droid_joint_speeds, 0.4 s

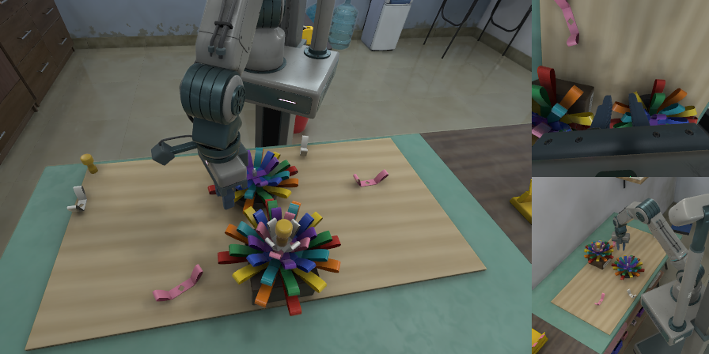R joints -28 40 -18 99 17 44 41, 572 135 116, 0 0 -100, -64 -77 0, 26. Torso joints 592. Base. Camera 866 318 545, -64 -22 -74, -36 93 4

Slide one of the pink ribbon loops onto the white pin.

[0.27, 0.51, 0.08, -0.86, -0.01, 0.33, -0.17, 0.76, 0.000, 0.000, 0.000, 0.000]
